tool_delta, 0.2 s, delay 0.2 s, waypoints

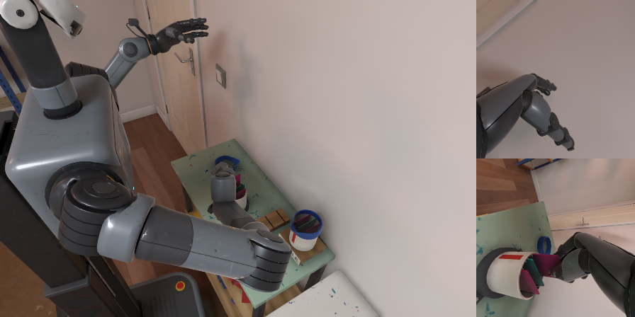R -15 814 709, 49 76 42, -60 -6 80, 0, tips 17 40 124, 24 56 125, 6 55 125, -14 43 56. L -127 383 964, 96 -9 -25, -25 6 -97, 96, tips 17 13 122, 29 -106 123, 6 -107 125, -18 -107 121. Camera 951, 1 70 71, 100 -1 0

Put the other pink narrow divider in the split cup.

R514498517501500500501t500501499i500500499m500500499r500500500 L500500500
